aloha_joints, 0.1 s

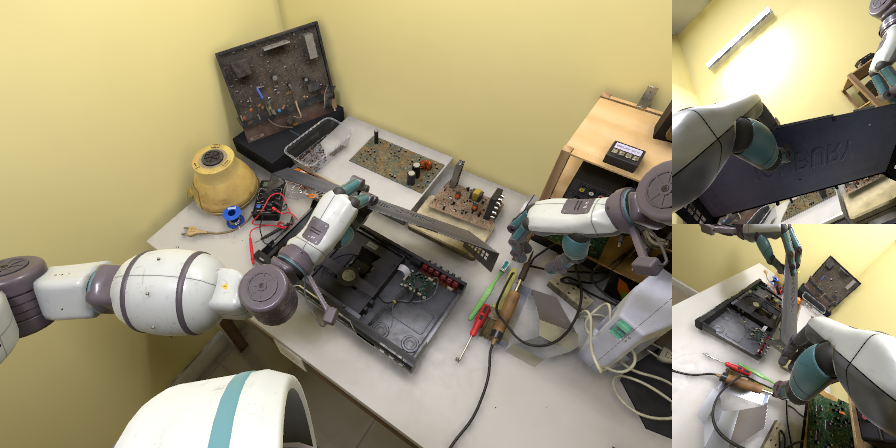R joints -43 65 68 108 111 -65 -55, 425 -638 933, 0 0 -100, 73 68 0, 30, tips 21 33 153, 30 83 155, 6 84 155. L joints 88 11 -96 114 -39 -59 90, 570 -357 988, 64 -60 -49, -32 37 -87, 0, tips 24 -48 153, 29 -67 155, 6 -66 153. Torso joints 438. Camera 67 -283 1589, 61 -1 -79, -14 -99 -9
[1.530, 0.195, -1.674, 1.994, -0.682, -1.037, 1.573, 0.00, 0.024, -0.048, 0.153, 0.029, -0.067, 0.155, 0.006, -0.066, 0.153, -0.758, 1.142, 1.190, 1.888, 1.934, -1.131, -0.957, 0.25, 0.021, 0.033, 0.153, 0.030, 0.083, 0.155, 0.006, 0.084, 0.155, 0.438]

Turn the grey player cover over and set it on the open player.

[1.530, 0.205, -1.669, 1.996, -0.689, -1.013, 1.593, 0.01, 0.028, -0.076, 0.141, 0.029, -0.047, 0.146, 0.006, -0.058, 0.149, -0.758, 1.141, 1.191, 1.890, 1.933, -1.131, -0.956, 0.25, 0.022, 0.033, 0.153, 0.030, 0.083, 0.155, 0.006, 0.084, 0.155, 0.438]
